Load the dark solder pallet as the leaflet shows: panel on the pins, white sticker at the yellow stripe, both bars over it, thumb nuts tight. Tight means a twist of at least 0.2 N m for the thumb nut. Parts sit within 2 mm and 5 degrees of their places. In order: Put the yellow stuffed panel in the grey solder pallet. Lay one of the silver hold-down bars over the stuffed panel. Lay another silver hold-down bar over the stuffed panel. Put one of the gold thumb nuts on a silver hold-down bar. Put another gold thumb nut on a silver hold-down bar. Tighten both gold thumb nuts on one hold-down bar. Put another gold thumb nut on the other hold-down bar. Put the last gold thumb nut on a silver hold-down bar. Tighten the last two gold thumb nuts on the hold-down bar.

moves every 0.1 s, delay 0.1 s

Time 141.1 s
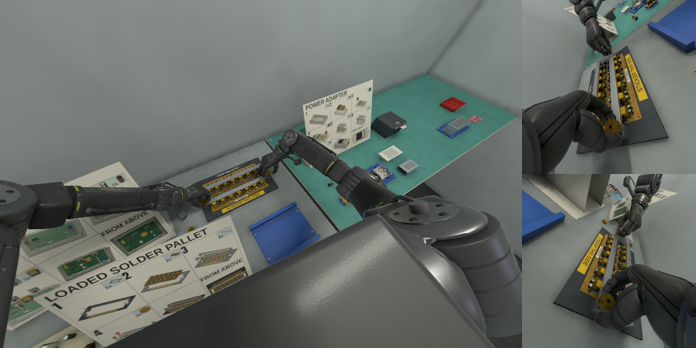C556 R508662361500600500404500473034t513516604i520562605m505562605r492534556l482533550e566602307 L440662325500600500436500423020t513477604i520445605m505445605r492465547l482465543e397560270

hold
hold
R500499500t500503500i500497500m500498500e499497504 L501499500500500500500t501491498i500504499m500503499r500499500
R499499500500501500500t500509500i500494500m500492500e499495505 L501499500500501500500t500497500i500501500m500501500r500499500
Rt500511500m500490500e499496505 Lt500501500i500499500m500499500r500501500
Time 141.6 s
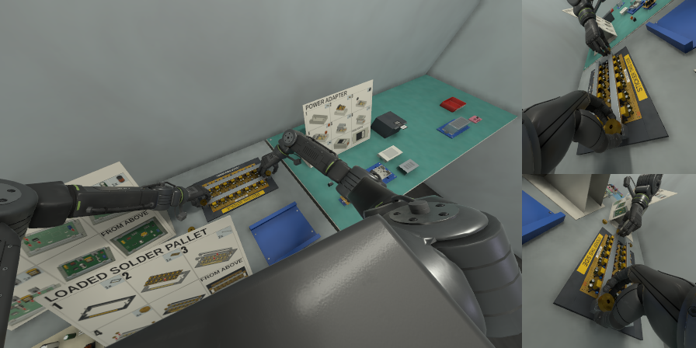C556 R508662361500600500404500473033t513516605i520561605m505562605r492534556l482533550e566602308 L440662325500600500435500424020t513478604i520445605m505445605r492464547l482465543e398560270

Rt500505500i500494500m500495500 L501499499500497500500t500501500i500498500m500498500r500501500
Rt500501500m500499500 L501500499500478500500t500501500i500498500m500498500
R500499499500504500500t500505498i499498499m500498499r500500499 L500500498500457500500t500501499i500497500m500497500e483528476
R501500499500521500500t500511497i499496499m500495498r500500497l501500498 L500500497500440500500t500503499i500495500m500495500r500500501l500501501e485540473
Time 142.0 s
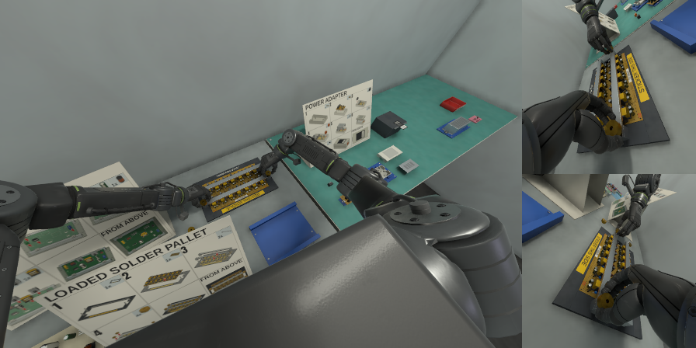C556 R507662361500600500404500474022t513521605i521556606m505556606r492534556l482533550e566601308 L440662326500600500442500418026t512482605i520443605m505443605r492465547l482465543e397560270

R501500499500542500500t500510497i499497499 L499499497500431500500m500495500r500502502
R502499498500559500500i499496499l501500498 L499498497501427500500t500502500r500501505l500501504e507543489
R502499498500567500500t502510497i499495498m499494498r500500498l501500498 L499498498501426500500l500501503
R501499498501570501500t502511497i499493498r500500498 L500499499501426501500i500499500m500499500r500500503e530536511
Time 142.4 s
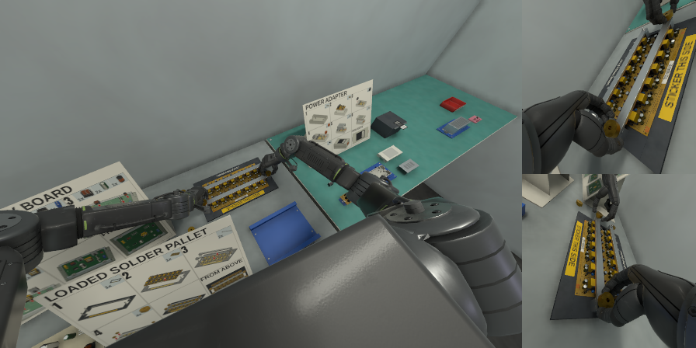C556 R508662361501600500400501506020t512524604i520556606m506556605r492534553l483533548e573603303 L441662325500600499499499400033t513484604i520438605m505439605r492466550l482466545e394572263

R499499498501571502500i499492498m500492497r500500498l500500498e499529458 L501500498500426501500r500500502l501501503e540524524
R499498498502572502500m500492497r500500498l500500498 L503501498499426501500r500500502e551497543
R499498498502573501500r500500498 L502500498499426501500e562473556
R500498499502574500500t504512497r500500498l500500498 L500498499500426502500r500500502l500500501e569462557
